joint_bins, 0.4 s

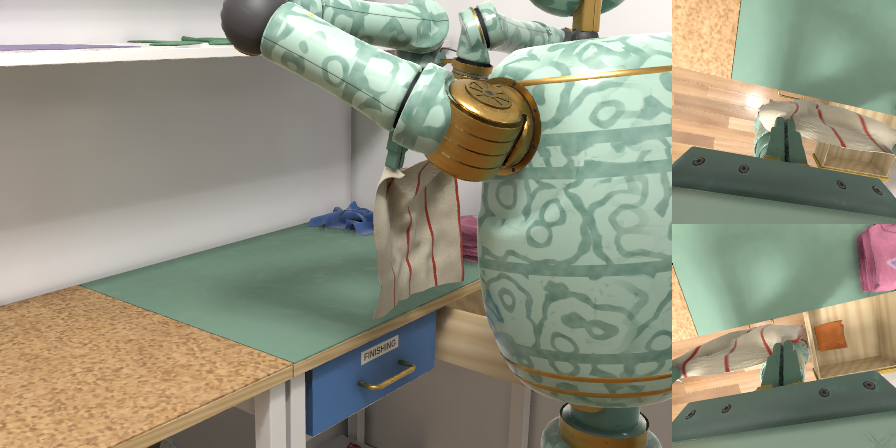R joints 112 28 -78 126 138 -120 131, 372 -68 1099, 22 4 -97, 16 -99 -1, 2. L joints 127 33 -91 133 140 -107 142, 342 105 1097, 21 3 -98, 15 -99 0, 2. Torso joints 305. Base. Camera -571 1012 1312, 74 -63 -24, -65 -76 0

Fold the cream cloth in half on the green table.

112 129 120 136 112 135 129 10 107 128 123 137 108 134 134 9 128 128 128 128
